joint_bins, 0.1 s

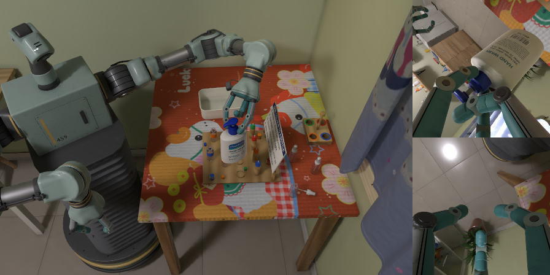R joints 112 21 -99 103 -102 102 138, 449 -51 204, 0 0 -100, 0 100 0, 45, tips 0 -31 146, 26 15 146, -26 15 146. L joints 140 85 -116 89 -76 99 100, 439 438 324, 39 -67 -63, -32 55 -77, 32, tips 0 -28 102, 19 -2 150, -23 -7 153. Torso joints 253. Base. Camera 988 19 1102, -55 32 -77, 53 85 -3

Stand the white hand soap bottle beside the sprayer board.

128 128 128 128 128 128 128 82 128 128 128 128 128 128 128 128 128 117 122 127 125 138 119 119 31 128 128 128 128 128 128 128 128 128 128 128 128 128
